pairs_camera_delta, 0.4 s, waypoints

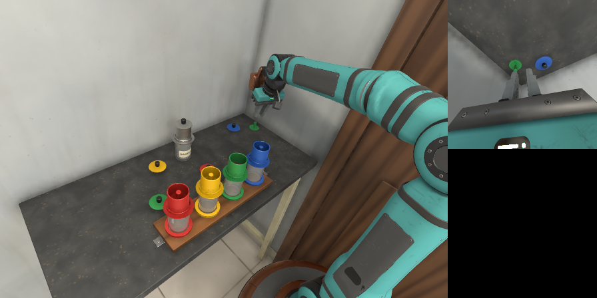R 141 -143 988, -22 56 80, -92 16 -37, 17. Camera 613, 12 -76 -63

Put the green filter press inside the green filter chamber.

position x=+2 y=-1 z=+74 rotation rx=+3.2 ry=+1.1 rz=+2.1
